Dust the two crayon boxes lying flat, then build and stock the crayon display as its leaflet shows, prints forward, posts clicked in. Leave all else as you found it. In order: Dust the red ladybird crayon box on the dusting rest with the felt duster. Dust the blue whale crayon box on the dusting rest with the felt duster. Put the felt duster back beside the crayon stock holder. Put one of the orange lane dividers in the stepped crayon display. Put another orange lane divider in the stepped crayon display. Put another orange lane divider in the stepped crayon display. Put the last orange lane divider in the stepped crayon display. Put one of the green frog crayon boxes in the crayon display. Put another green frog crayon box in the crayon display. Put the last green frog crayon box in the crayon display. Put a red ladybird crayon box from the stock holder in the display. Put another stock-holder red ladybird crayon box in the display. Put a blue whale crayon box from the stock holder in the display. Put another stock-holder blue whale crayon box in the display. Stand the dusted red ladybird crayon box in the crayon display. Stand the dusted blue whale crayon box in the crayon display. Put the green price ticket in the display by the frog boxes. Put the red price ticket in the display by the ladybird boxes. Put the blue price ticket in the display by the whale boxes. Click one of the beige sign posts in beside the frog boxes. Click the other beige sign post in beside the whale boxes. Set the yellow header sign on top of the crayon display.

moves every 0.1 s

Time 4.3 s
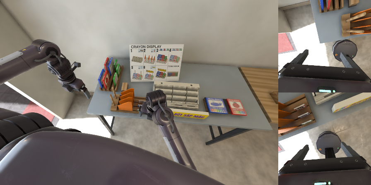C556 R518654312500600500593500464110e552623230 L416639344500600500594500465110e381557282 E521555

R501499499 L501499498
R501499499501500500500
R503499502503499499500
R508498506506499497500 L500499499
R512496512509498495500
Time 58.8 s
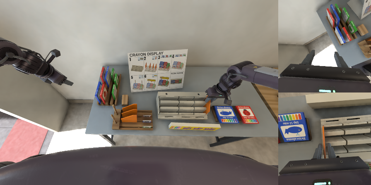C558 R615665339500600501400500501018e621551277 L403622349500592538582522447066e372547256 E500557

R492469497500497500500
R483473494500493500500
R463483491500487500500e498489502
R445493487499481500500e494493510
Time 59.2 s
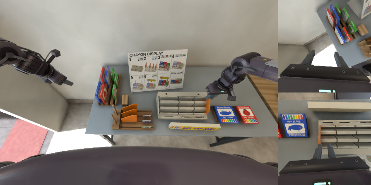C558 R609653338500600502400500494018e623546274 L403621349500592538582522447066e372547256 E500557

R437497486499478500500e491497515
R435498485500477500500e488497519
R436498484500477500500
R436499484500477500500
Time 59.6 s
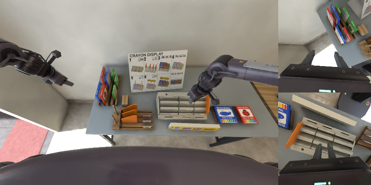C558 R581653332500600501408501461018e619546281 L403623349500592538582522447066e372547256 E500557

R436498484500477500500
R436498485499477501500
R436498485499477501500e465498533
R437498485500477500500e457498534
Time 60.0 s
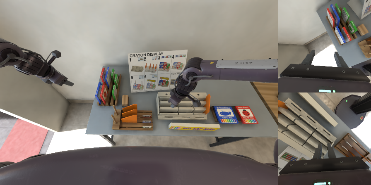C558 R553652326500600500428500431018e606546295 L403623349500592538582522447066e372548256 E500557

R437497485500477500500e455501531
R436497485500478501500e452501528
R437498485500478501500
R438498484500477500500
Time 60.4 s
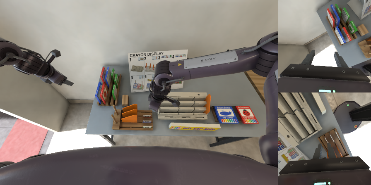C558 R521651319500600500460500408018e584545307 L403622349500592538582522447066e373547256 E500557

R439498485500477500500
R441498486500478500500
R450498488500482501500
R462498490500487501500
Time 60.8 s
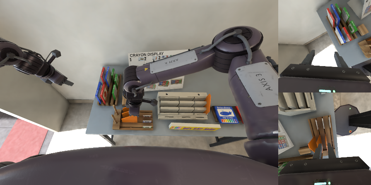C558 R495650313500600500492500400018e561547312 L403622349500592538582522447066e373547256 E500557

R480498494500493501500
R496499497500497500500
hold
hold
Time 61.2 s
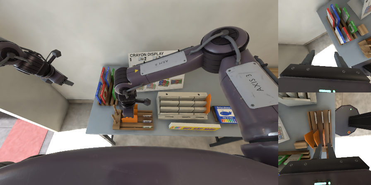C558 R490650311501600500499500400018e555547312 L403622349500592538582522447066e373547256 E500557

hold
R500499499
hold
hold
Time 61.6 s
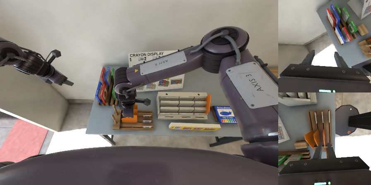C558 R489650311501600500499500400018e555547312 L403622349500592538582522447066e373547256 E500557

hold
hold
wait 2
R502500499
hold
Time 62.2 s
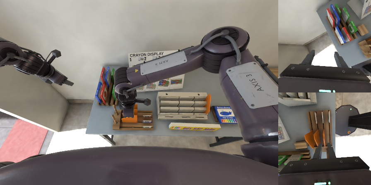C558 R490650312501600500499500400018e555547312 L403622349500592538582522447066e373547256 E500557

hold
R502499499
hold
R501501499
R501510499501501501500
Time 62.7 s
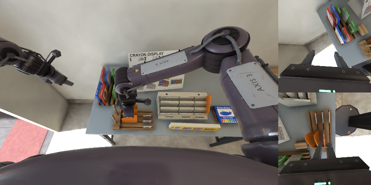C558 R490650312500600500499500400018e556547312 L403622349500592538582522447066e373547256 E500557

R502519499
R502520500
R501519500
R501519499
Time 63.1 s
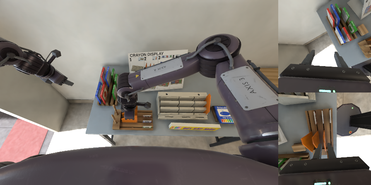C558 R490659312500600500498500400018e555552312 L403622349500592538582522447066e373547256 E500557

R501518499
R501518498
R501516499
R501510499
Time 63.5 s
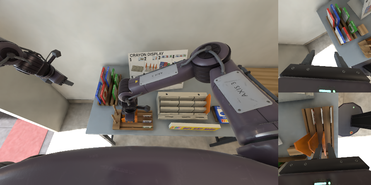C558 R490667312500600500498500400018e553557311 L403622349500592538582522447066e373547256 E500557

hold
hold
R501499499500500501482
hold
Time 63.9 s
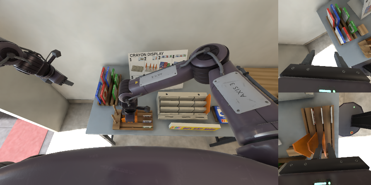C558 R490668312499600500498500400018e553558311 L403622349500592538582522447066e373547256 E500557

R501499499500500500500
hold
hold
hold
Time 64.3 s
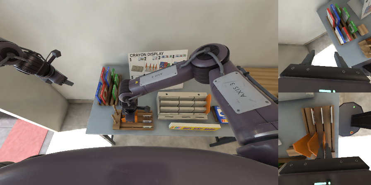C558 R490668312499600500498500400004e553558311 L403622349500592538582522447066e373547256 E500557

hold
hold
R502486498
R503474497500502500500
R510473492500512500500
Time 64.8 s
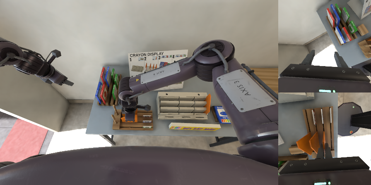C558 R490664312499600501498501400003e555555312 L403622349500592538582522447066e373547256 E500557

R517478486500522500500
R523482483500529500500e524495500
R526484481500533500500
R526485480499534500500
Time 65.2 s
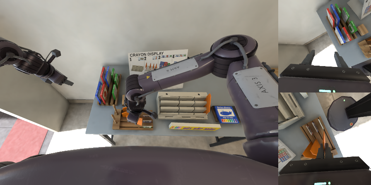C558 R499653305499600501456501410003e566552312 L403622349500592538582522447066e373547256 E500557

R525486480499534500500
R525486480500534500500e524496496
R526485480500534500500e520486497
R526485480500534500500e519487496
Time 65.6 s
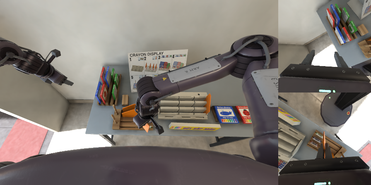C558 R510647296499600501417500444003e577549310 L403622349500592538582522447066e373547256 E500557

R525486480499534499500e519486494 Le501498503
R525486481499534500500e518484493
R526486483500534500500e522488491
R527489490500534500500e527495488
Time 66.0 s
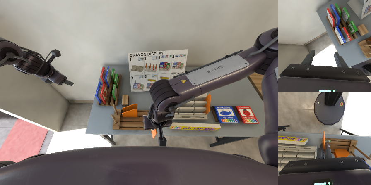C558 R521641288499600501400499493003e587543306 L403622349500592538582522447066e373547256 E500557

R527492498499534500500e530499485
R527495507499534500500e533499482
R527498514500534500500e530498481
R528499517500534500500e529499479
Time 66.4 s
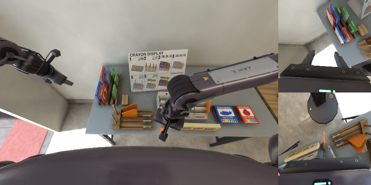C558 R533639291499600500411499545003e601543298 L403622349500592538582522447066e373547256 E500557

R528499519500534500500e527502478
R528500520500533500500e525502478
R528500520500533500500
R528499520500534499500
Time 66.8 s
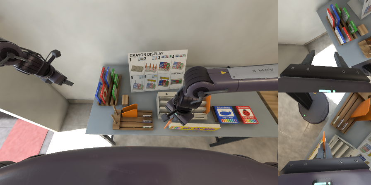C558 R545639300499600500445500584003e613544288 L403622349500592538582522447066e372547256 E500557

R528499520500534499500
R528500521500533500500
R528500520500533500500
R528499519501534500500
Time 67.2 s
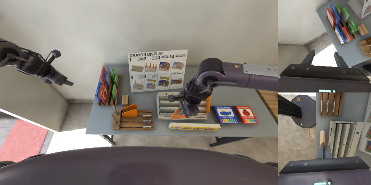C558 R557639310500600500495500600003e619545280 L403622349500592538582522447066e372547256 E500557

R527499520501534500500
R527500520500533500500e505499492
R527500520500533500500
R527499520500533500500
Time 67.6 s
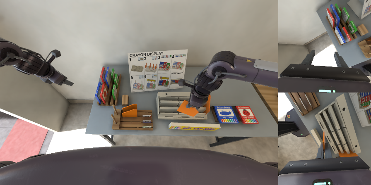C558 R569639319500600500545500589003e623545275 L403622349500592538582522447066e372547256 E500557

R528499520500534500500
R528499520500534499500
R527500519500533499500
R526500519501532500500
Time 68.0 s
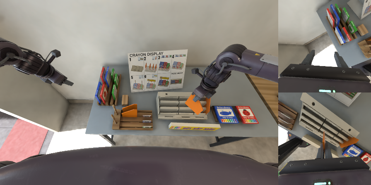C558 R581639329500600500584500554003e623547273 L403622349500592538582522447066e372547256 E500557

R525499518501530500500e498498503 Le501500502
R522499515500526500500
R518499514500523500500
R515501511500520500500
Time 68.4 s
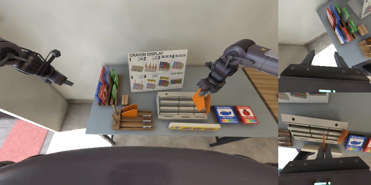C558 R590639335500600500598500519003e623547274 L403622349500592538582522447066e372547256 E500557

R512502508500515500500
R508505504500509500500
R504507501501505500500
R501505500
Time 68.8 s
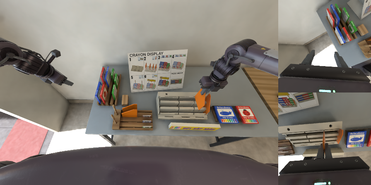C558 R595641339500600500600500498003e623548275 L403622349500592538582522447066e372547256 E500557

R500501499
hold
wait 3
R499499499
hold
